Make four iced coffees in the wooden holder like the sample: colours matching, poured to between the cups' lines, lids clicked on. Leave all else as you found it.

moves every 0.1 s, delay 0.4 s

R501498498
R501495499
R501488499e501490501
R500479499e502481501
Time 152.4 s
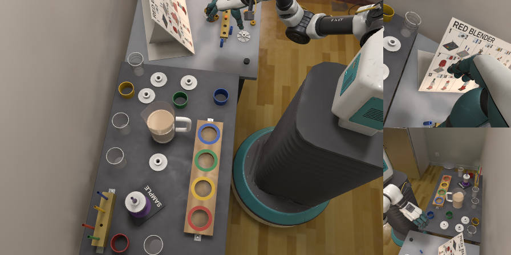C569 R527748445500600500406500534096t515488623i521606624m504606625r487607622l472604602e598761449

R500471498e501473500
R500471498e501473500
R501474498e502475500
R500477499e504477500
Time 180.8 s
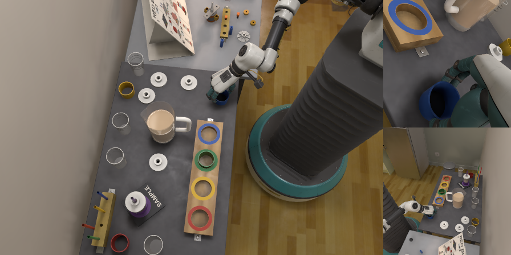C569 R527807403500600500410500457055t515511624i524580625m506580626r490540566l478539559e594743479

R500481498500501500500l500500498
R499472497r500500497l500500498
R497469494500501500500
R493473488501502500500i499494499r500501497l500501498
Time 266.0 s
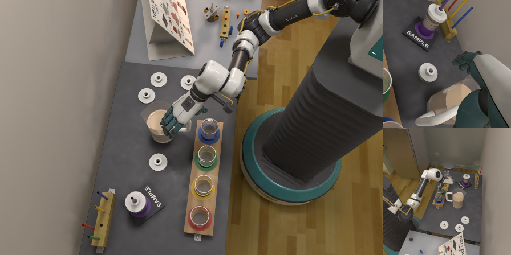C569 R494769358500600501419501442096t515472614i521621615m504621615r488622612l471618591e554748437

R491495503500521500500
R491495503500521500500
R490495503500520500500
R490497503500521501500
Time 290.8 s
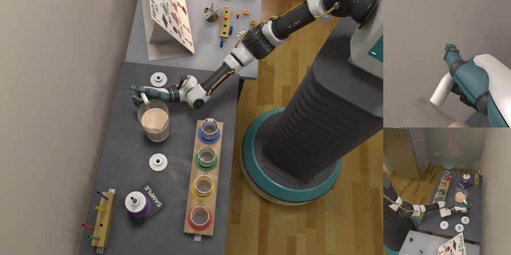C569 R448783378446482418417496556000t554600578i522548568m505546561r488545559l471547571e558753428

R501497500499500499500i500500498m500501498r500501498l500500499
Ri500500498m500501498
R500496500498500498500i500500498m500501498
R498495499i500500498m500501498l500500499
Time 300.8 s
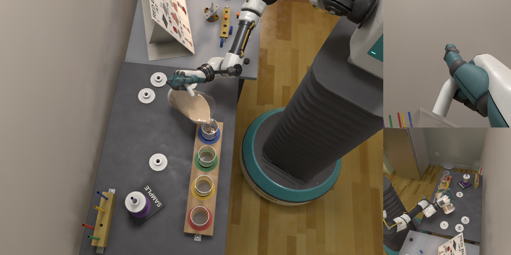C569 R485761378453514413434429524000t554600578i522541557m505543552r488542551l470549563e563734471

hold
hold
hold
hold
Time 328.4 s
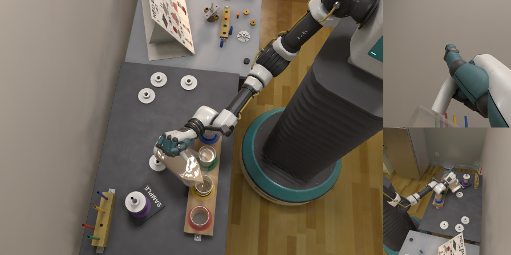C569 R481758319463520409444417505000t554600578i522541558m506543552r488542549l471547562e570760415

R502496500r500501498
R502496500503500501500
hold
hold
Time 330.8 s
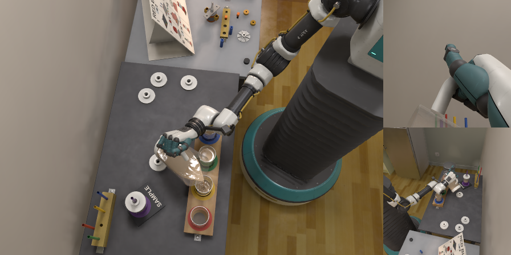C569 R482757319462521410446416503000t554600578i522541557m506543552r488542548l471546561e571760415

hold
hold
hold
hold
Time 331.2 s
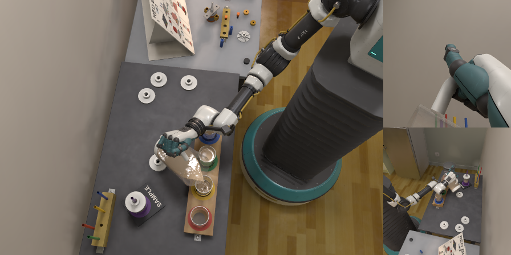C569 R482757319462521410446416503000t554600578i522541557m506543552r488542548l471546561e571760415

hold
hold
hold
hold
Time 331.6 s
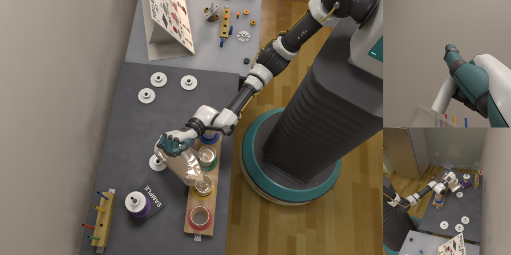C569 R482757319462521410446416503000t554600578i522541557m506543552r488542548l471546561e571760415

R501497500502500501500
R502497499503500502500
hold
R502498500503499501500
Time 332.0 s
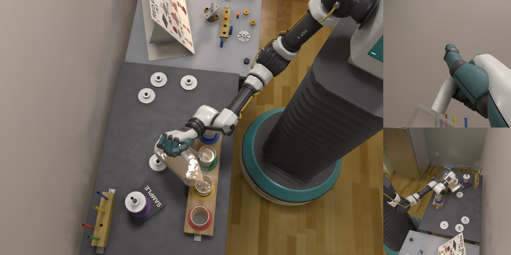C569 R482757319462521410446416503000t554600578i522541557m506543552r488542548l471546561e571760415

hold
R501498500502500501500
hold
R502497499502500501500
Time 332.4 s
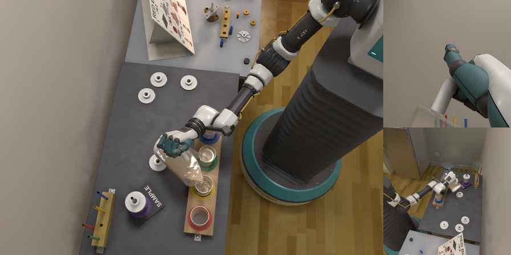C569 R482757319462522410448415502000t554600578i522541557m506543552r488542548l471546561e571760415

hold
R502497500
hold
hold
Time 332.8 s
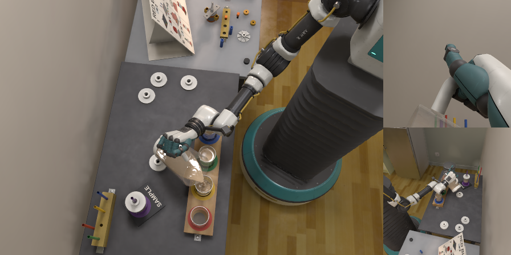C569 R482757319462522410449414501000t554600578i522541558m506543552r488542548l471546561e570760415

hold
hold
hold
hold
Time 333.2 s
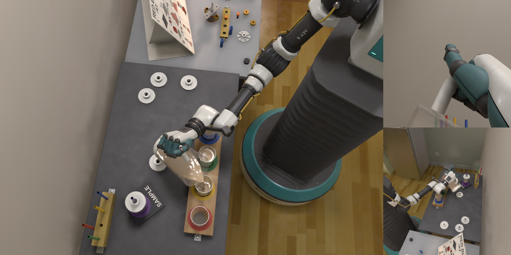C569 R482757319462522410449414500000t554600578i522541558m506543552r488542548l471546561e571760415

hold
hold
hold
hold
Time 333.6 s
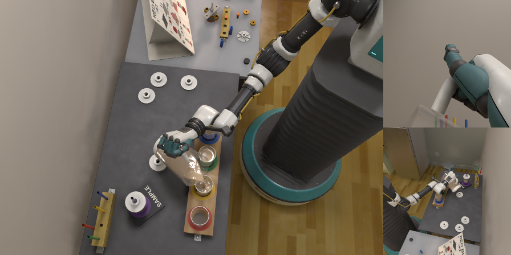C569 R482757319462522410449414500000t554600578i522541558m506543552r488542548l471546561e571760415

hold
R502497500
R502497500502500501500
R502497500
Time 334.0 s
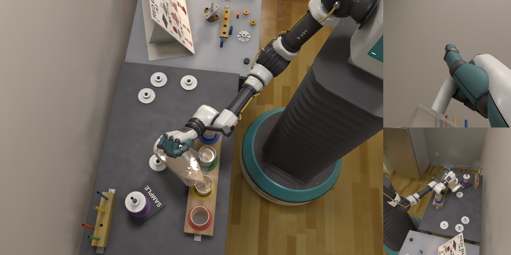C569 R482757319462522410449414500000t554600578i522541558m506543552r488542548l471546561e571760415

R502497500
hold
hold
hold
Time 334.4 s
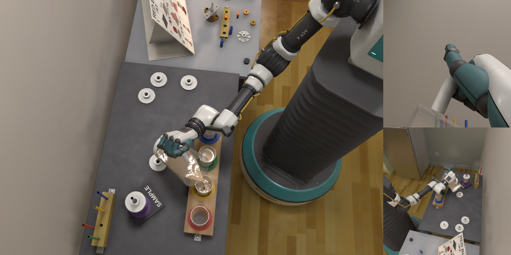C569 R482757319462523410450414500000t554600578i522541558m506543552r488542548l471546561e571760415

R501497500
hold
hold
hold
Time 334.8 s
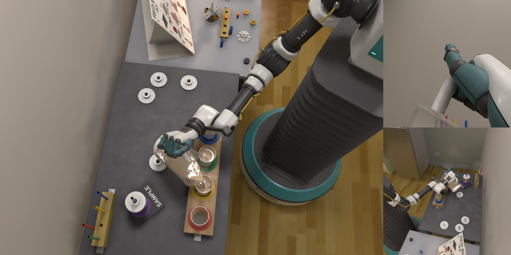C569 R482757319462523410450414500000t554600578i522541558m506543552r488542548l471546561e571760415

hold
hold
hold
hold
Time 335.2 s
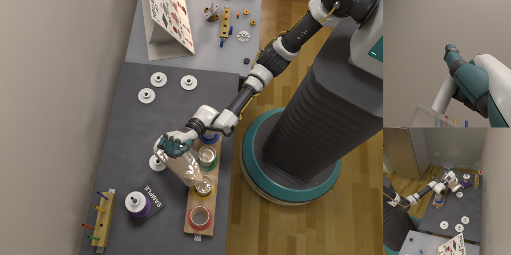C569 R482757319462523410450414500000t554600578i522541558m506543552r488542548l471546561e571760415

hold
hold
R499499502500500498500
R497501505497500496500
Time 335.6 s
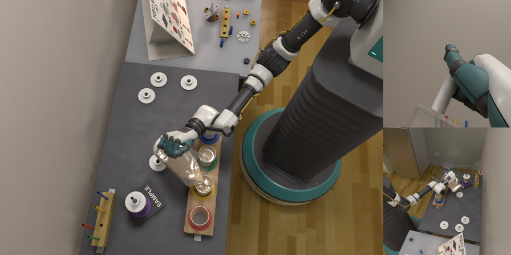C569 R482757319462523410450414500000t554600578i522541558m506543552r488542548l471546561e571760415

R495504507495500494500
R494506507494500492500
R494506506494500491500
R495504505494500492500
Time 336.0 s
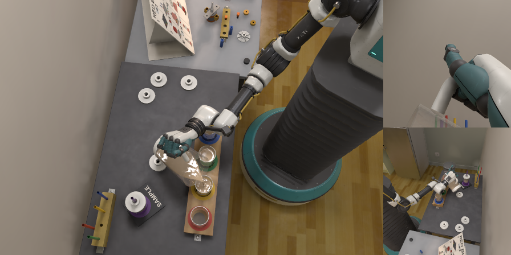C569 R482757319462522410449414500000t554600578i523541558m506543552r488542548l471546561e571760415

R497503504496501494500
R498501503497501495500
hold
hold
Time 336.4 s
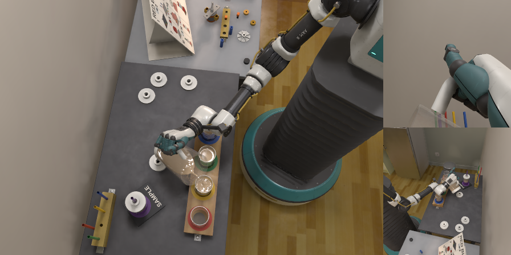C569 R479760321464517408440421508000t554600578i522541558m506543552r488542548l471546561e570759415

hold
hold
hold
hold
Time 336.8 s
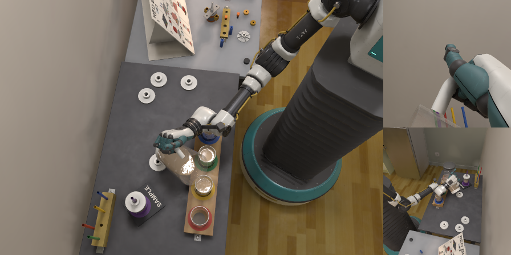C569 R478761322464515408436424513000t554600578i522541558m506543552r488542548l471546561e570759414

hold
hold
hold
hold
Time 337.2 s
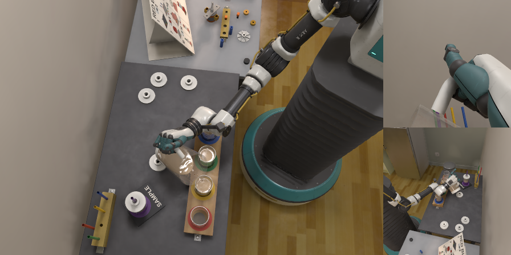C569 R478761322464515408436424512000t554600578i522541558m506543552r488542548l471546561e570759414

hold
hold
hold
hold
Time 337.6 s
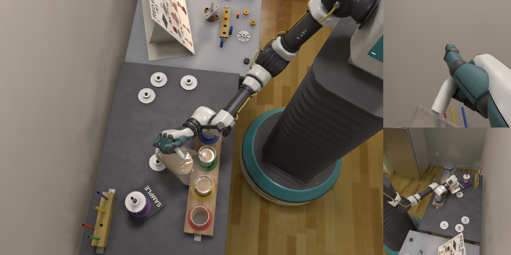C569 R478761322464515408436424512000t554600578i522541558m506543552r488542548l471546561e570759414

hold
hold
hold
hold
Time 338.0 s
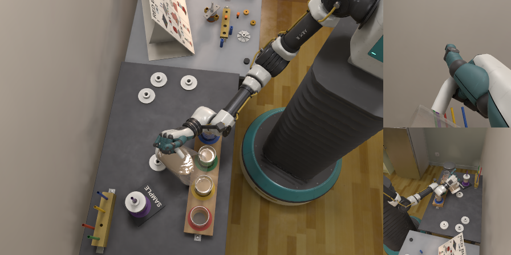C569 R478761322464515408436424512000t554600578i522541558m506543552r488542548l471546561e570759414

hold
hold
hold
hold
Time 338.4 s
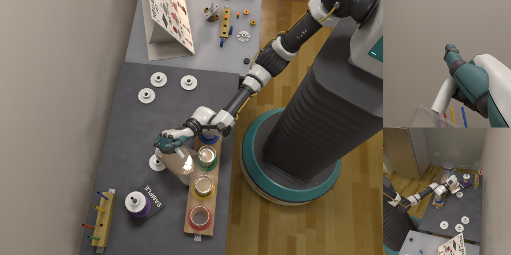C569 R478761322464515408436424512000t554600578i522541558m506543552r488542548l471546561e570759414

hold
hold
hold
hold
